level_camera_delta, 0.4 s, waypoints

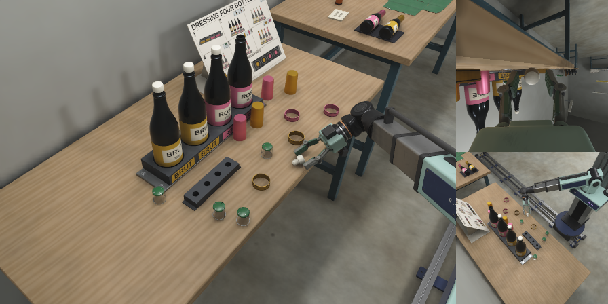R 236 889 877, -81 49 -31, 35 0 -94, 50. Camera 911, 0 70 71, 100 0 0

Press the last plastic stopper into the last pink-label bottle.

R498501499500500500468
